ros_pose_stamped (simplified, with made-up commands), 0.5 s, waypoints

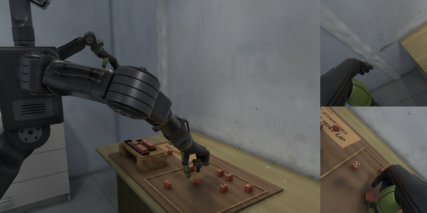R 482 -311 57, 6 3 -100, 98 17 6, 20, tips 15 22 125, 15 71 125, 6 44 74, -10 40 66, -21 39 60. L 462 419 355, -1 0 -100, -100 -9 1, 96, tips 15 12 123, 21 -106 124, 4 -106 125, -13 -107 122, -28 -104 102. Base. Camera -33 -952 462, 50 84 -20, 86 -52 -1
right_pose: {position: {x: 0.4820, y: -0.3109, z: 0.0568}, orientation: {x: 0.642, y: 0.766, z: 0.029, w: 0.013}}
right_gripper: {position: 0.0203}
right_thumb: {thumb_x: 0.0150, thumb_y: 0.0221, thumb_z: 0.1246}
right_index: {index_x: 0.0155, index_y: 0.0709, index_z: 0.1252}
right_middle: {middle_x: 0.0065, middle_y: 0.0438, middle_z: 0.0741}
right_ring: {ring_x: -0.0102, ring_y: 0.0402, ring_z: 0.0661}
right_little: {little_x: -0.0213, little_y: 0.0386, little_z: 0.0598}
left_pose: {position: {x: 0.4618, y: 0.4185, z: 0.3546}, orientation: {x: 0.739, y: -0.673, z: -0.003, w: 0.002}}
left_gripper: {position: 0.0960}
left_thumb: {thumb_x: 0.0151, thumb_y: 0.0120, thumb_z: 0.1231}
left_index: {index_x: 0.0211, index_y: -0.1057, index_z: 0.1242}
left_middle: {middle_x: 0.0040, middle_y: -0.1062, middle_z: 0.1253}
left_ring: {ring_x: -0.0125, ring_y: -0.1069, ring_z: 0.1215}
left_little: {little_x: -0.0281, little_y: -0.1044, little_z: 0.1022}
base: {forward: 0.0000, left: 0.0000, turn_left: 0.000}

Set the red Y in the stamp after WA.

right_pose: {position: {x: 0.4839, y: -0.3147, z: 0.0503}, orientation: {x: 0.508, y: 0.840, z: -0.080, w: 0.172}}
right_index: {index_x: 0.0154, index_y: 0.0711, index_z: 0.1251}
right_middle: {middle_x: 0.0064, middle_y: 0.0435, middle_z: 0.0738}
right_ring: {ring_x: -0.0104, ring_y: 0.0401, ring_z: 0.0657}
right_little: {little_x: -0.0210, little_y: 0.0386, little_z: 0.0598}
left_pose: {position: {x: 0.4615, y: 0.4186, z: 0.3547}, orientation: {x: 0.739, y: -0.673, z: -0.003, w: 0.002}}
